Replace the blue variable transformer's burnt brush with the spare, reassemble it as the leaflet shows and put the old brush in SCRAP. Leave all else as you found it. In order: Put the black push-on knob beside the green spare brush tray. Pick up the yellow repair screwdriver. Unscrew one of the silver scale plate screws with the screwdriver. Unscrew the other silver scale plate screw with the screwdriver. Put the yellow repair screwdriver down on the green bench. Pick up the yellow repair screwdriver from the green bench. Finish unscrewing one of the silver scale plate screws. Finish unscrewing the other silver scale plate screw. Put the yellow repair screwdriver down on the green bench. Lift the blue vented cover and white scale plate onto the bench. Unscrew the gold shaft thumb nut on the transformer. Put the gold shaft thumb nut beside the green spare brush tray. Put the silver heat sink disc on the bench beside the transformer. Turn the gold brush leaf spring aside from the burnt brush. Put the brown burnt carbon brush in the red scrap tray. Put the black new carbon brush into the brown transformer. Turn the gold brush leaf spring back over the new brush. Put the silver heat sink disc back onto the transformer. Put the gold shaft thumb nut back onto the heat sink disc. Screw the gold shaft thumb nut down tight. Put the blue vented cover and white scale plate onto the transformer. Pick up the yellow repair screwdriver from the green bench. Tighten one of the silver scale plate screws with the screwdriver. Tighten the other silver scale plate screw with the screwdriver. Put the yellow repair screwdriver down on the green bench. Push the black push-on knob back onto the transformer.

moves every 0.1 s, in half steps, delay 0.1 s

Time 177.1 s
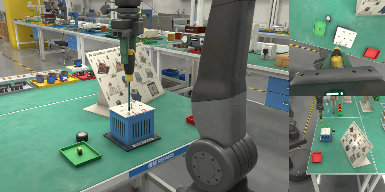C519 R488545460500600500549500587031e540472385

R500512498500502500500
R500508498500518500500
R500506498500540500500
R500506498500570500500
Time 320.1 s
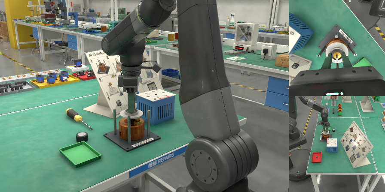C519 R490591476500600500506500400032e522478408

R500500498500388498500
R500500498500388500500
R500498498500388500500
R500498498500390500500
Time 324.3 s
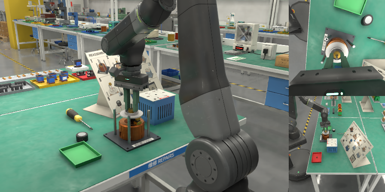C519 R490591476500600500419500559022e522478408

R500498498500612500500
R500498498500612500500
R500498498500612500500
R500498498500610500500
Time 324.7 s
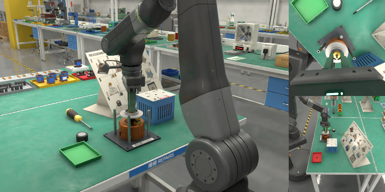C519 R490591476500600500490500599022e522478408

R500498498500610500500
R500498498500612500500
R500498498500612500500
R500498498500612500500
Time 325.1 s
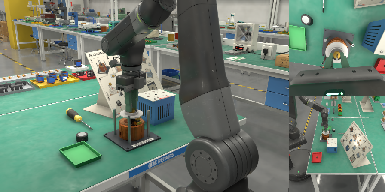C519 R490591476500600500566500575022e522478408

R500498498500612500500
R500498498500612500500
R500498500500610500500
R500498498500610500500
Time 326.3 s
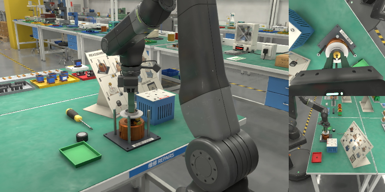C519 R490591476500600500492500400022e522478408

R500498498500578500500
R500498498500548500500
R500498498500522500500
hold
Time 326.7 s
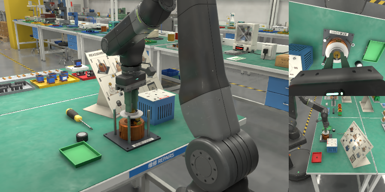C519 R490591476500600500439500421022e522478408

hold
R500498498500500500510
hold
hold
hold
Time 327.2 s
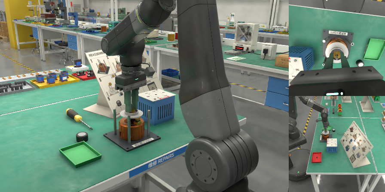C519 R490591476500600500436500423026e522478408

R500498498500496500500
R502498498500476500500
R502498498500452500500
R500500498500422500500
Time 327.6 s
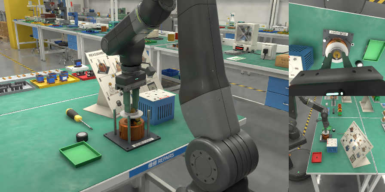C519 R490591476500600500442500418032e522478408

R500500498500400500500
R500500498500392500500
R500498498500390500500
R500498498500388500500
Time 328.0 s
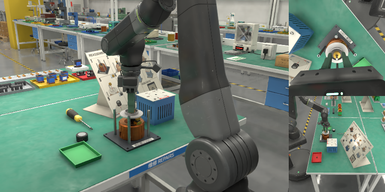C519 R490591476500600500506500400032e522478408

R500498498500388500500
R500500498500388500500
R500500498500388500500
R500498498500388500500
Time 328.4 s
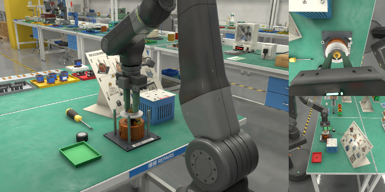C519 R490591476500600500578500438032e522478408

R500498498500390500500
R500498500500390500500
R500500500500388500500
R500500498500388500500
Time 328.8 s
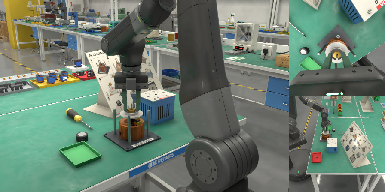C519 R490591476500600500599500516032e522478408

R500500498500388500500
R500498498500390500500
R502498498500390500500
R502498498500388500500
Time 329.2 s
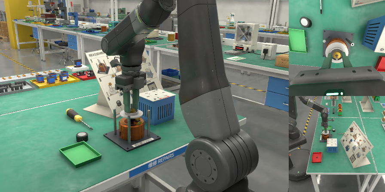C519 R490591476500600500555500584032e522478408

R500498498500388500500
R500500498500388500500
R500500498502390500500
R500498498502390500500
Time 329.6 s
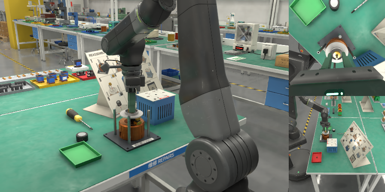C519 R490591476500600499475501597032e522478408

R500498498500388500500
R500500498500388500500
R500500498500388500500
R500498498500388500500
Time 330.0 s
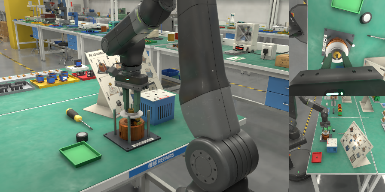C519 R490591476500600500412500547032e522478408

R500498498500394500500
R500498498500412500500
R500498498502436500500
R500498500502466500500
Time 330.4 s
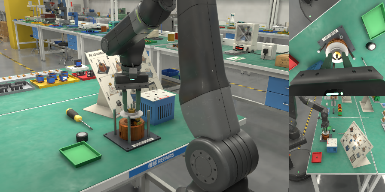C519 R490591476500600500404500473032e522478408

R500500498500488500500
R500500498
hold
R500498498500502500468
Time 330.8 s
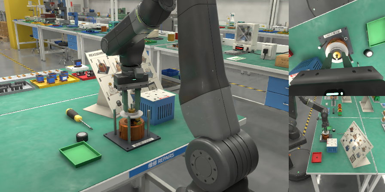C519 R490591476500600500409500458032e522478408

hold
hold
hold
hold
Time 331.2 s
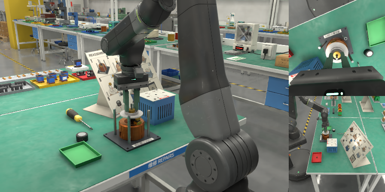C519 R490591476500600500409500458024e522478408

hold
R500500498500504502500
R500498498500522502500
R500498498500548500500
R502498498500578500500
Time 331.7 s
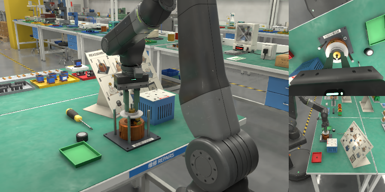C519 R490591476500600500406500465023e522478408

R502498498500600500500
R500498498500608500500
R500498498500610500500
R500498498500612500500
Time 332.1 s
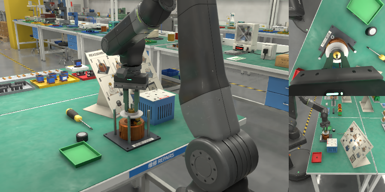C519 R490591476500600500405500531023e522478408

R500498498500612500500
R500498498500612500500
R500498498500612500500
R500498498500610500500
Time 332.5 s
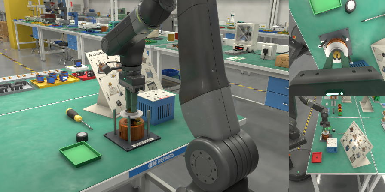C519 R490591476500600500460500591023e522478408

R500498498500610500500
R500498498500612500500
R500498498500612500500
R500498498500612500500
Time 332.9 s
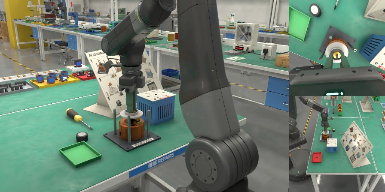C519 R490591476500600500540500592023e522478408

R500498498500612502500
R500498498500610502500
R500498498500610500500
R500498498500612500500
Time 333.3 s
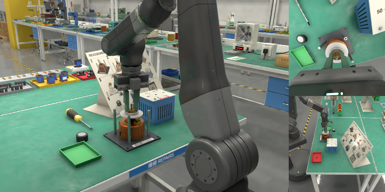C519 R490591476500600500595500532023e522478408

R500498498500612502500
R500498498500612502500
R500498498500612500500
R500498498500612500500
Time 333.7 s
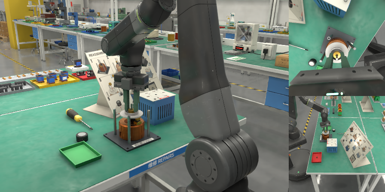C519 R490591476500600500587500451023e522478408

R500498498500610500500
R500498498500610500500
R500498498500612500500
R500498498500612500500
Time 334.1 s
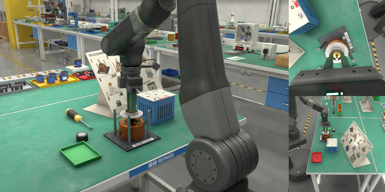C519 R490591476500600500523500403023e522478408

R500498498500608500500
R500498498500588500500
R500498498500564500500
R500498498500536500500
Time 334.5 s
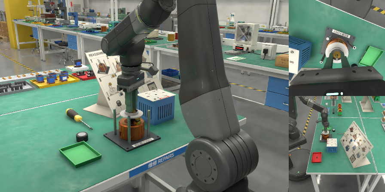C519 R490591476500600500449500414023e522478408

hold
hold
hold
R500498498500500502510
R500498498500500500509
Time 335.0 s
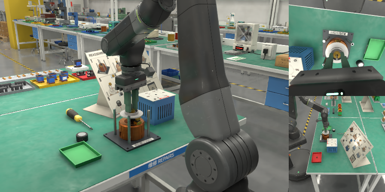C519 R490591476500600500436500423023e522478408

hold
hold
hold
hold
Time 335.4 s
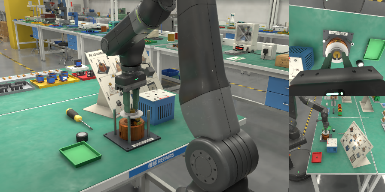C519 R490591476500600500436500423032e522478408

R502498498500486502500
R502498498500464502500
R500500500502438500500
R500500500502412500500
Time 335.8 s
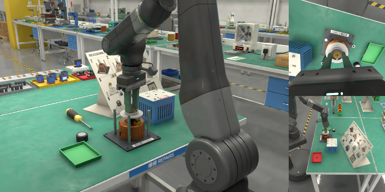C519 R490591476499600500451499413032e522478408

R500498498500394500500
R500498498500388500500
R500500498500388500500
R500500498500390500500
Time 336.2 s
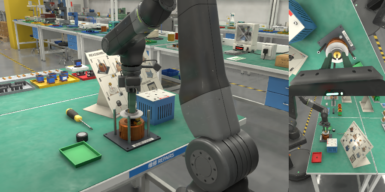C519 R490591476499600500527500404032e522478408

R500498498502390500500
R500498498502388500500
R500498498500388500500
R500500498500388500500
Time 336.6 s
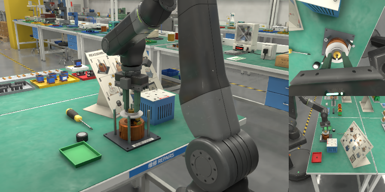C519 R490591476499600500589501455032e522478408

R500500498500388500500
R502498498500390500500
R500498498502390500500
R500498498502388500500
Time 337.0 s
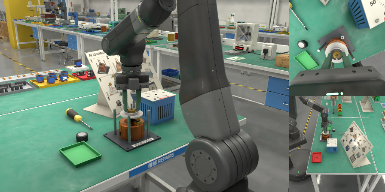C519 R490591476499600500593501536032e522478408

R500498498500388498500
R500500498500390498500
R500500498500390500500
R500498498500388500500
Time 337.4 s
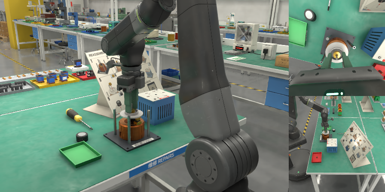C519 R490591476500600500537500593032e522478408

R500498498502388500500
R500500498502388500500
R500500498500388500500
R500500498500390500500
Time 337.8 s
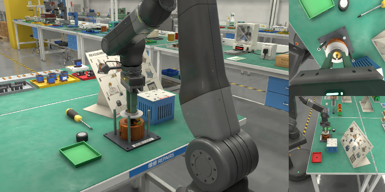C519 R490591476500600500455500589032e522478408

R500498498500390500500
R502498498500388500500
R500498500500388500500
R500498500500388500500
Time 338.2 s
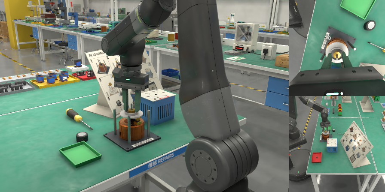C519 R490591476500600500404500527032e522478408

R500498498502402500500
R500500498502424500500
R500500498500450500500
hold
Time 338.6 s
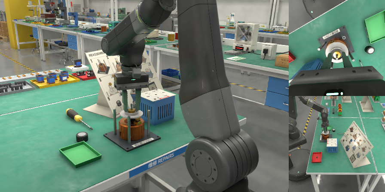C519 R490591476500600500407500463032e522478408

hold
hold
R500498498500500500468
hold
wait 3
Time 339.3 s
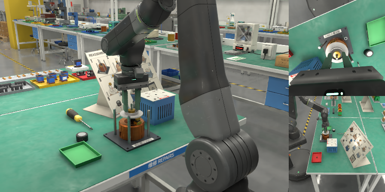C519 R490591476500600500409500458032e522478408

hold
R500498498500512500500
R502498498500534502500
R503498496500562502500
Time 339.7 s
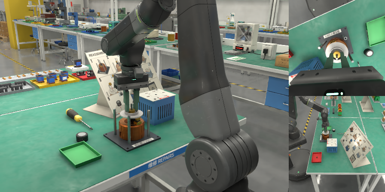C519 R490591476500600500408500461022e522478408

R503498496500586500500
R501498496500600500500
R501498496500606500500
R501498496500606500500
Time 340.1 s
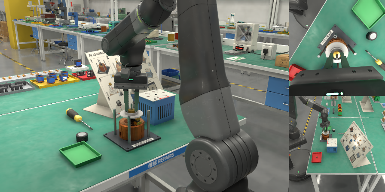C519 R490591476500600500402500519022e522478408

R500498498500604500500
R500498498500604500500
R500498498500606500500
R500498498498606500500
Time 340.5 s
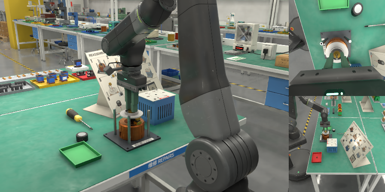C519 R490591476500600500444500583022e522478408

R500498498500606502500
R500498498500606502500
R500498498500606500500
R500498498498608500500
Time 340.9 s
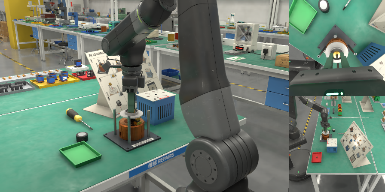C519 R490591476499600500518500598022e522478408

R500498498500610500500
R500498498500610500500
R500498498500608500500
R502498498500596500500
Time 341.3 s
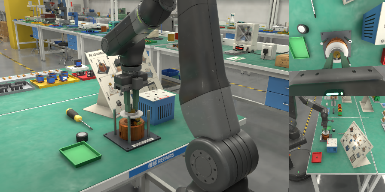C519 R490591476500600500582500557023e522478408

R500498498500578500500
R503498494500550502500
R501498494500522502500
hold
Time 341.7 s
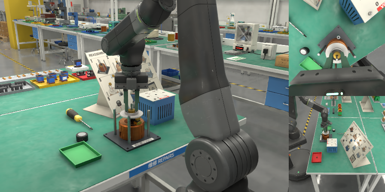C519 R490591476500600500600500503023e522478408

hold
R501498496498514500500
R501498496498530500500
R501498496500538500500
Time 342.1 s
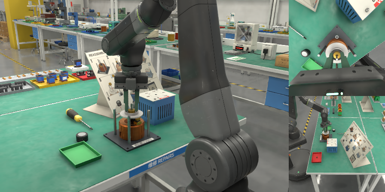C519 R490591476500600500600500496023e522478408

R500498498500540500500
R500498498500534500500
R502498498500526500500
R502498498502516500500
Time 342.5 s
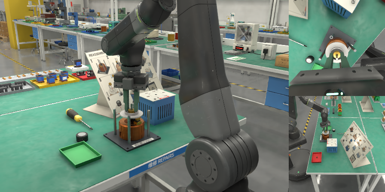C519 R490591476500600500596500471023e522478408

hold
R502498500500504500500
hold
hold
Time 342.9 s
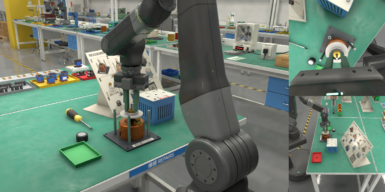C519 R490591475500600500594500465023e522478408

R502498500502520500500
R502498500502542500500
R502498500500562500500
R504498503500572500500
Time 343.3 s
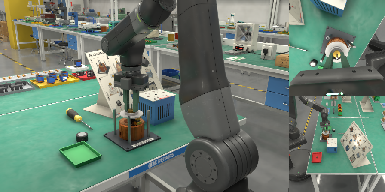C519 R489591475499600500587500452024e522478408

R506500503502560498500
R506500501502540498500
R504500501500520498500
R504500499500506500500
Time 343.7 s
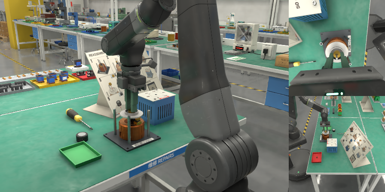C519 R489591475499600500559500419022e522478408

hold
hold
R502500498500500498512
hold
hold
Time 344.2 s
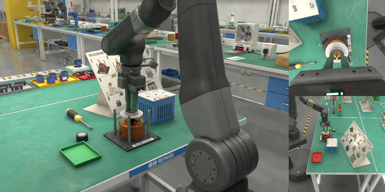C519 R489591475500600500557500418022e522478408

hold
hold
R500498498
R500490498
R500480498
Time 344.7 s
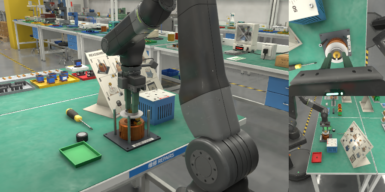C519 R490591475500600500557500418034e522478408

R504466503502494502500
R507452507500484500500
R513454520500462500500
R524474538500432500500
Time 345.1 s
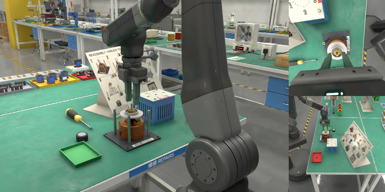C519 R491583477500600500564500423034e525477405

R532492552500410500500
R536498556500398500500
R537498558502392500500
R537498558502392500500
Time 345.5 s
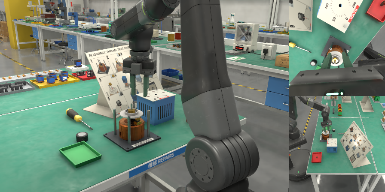C519 R497581488499600499598501481034e525478410

R537500558502392500500
R537500558500392500500
R540502557500392500500
R538502557502392500500
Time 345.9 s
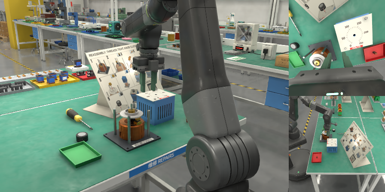C519 R505581502499600499582502557034e525481420

R538504557502392500500
R537504558500392500500
R537506558500392498500
R538506557502394500500
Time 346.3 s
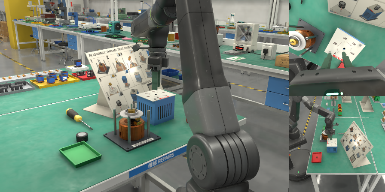C519 R513582515499600498515502599034e526485430

R534504552502402500500
R531502545502414500500
R521502534500434500500
R513500520500460500500
